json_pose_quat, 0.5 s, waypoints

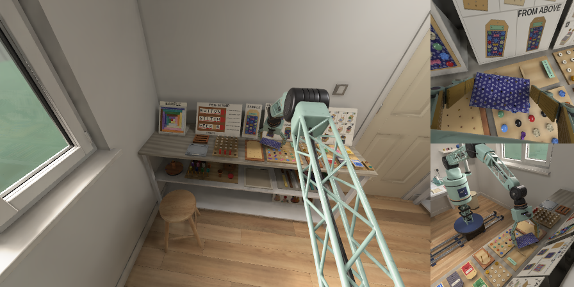R 1201 -75 52, 38 -15 -91, -40 -92 -1, 159. Base. Camera 67 222 821, 80 11 -59, 14 -99 0
{"arm": {"position": [1.201, -0.075, 0.052], "rotation": [0.036, 0.958, -0.199, 0.204], "gripper": 0.159}, "base": [0.000, 0.000, 0.000]}

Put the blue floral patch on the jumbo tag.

{"arm": {"position": [1.150, -0.007, 0.057], "rotation": [0.101, 0.857, -0.471, 0.182], "gripper": 0.155}}
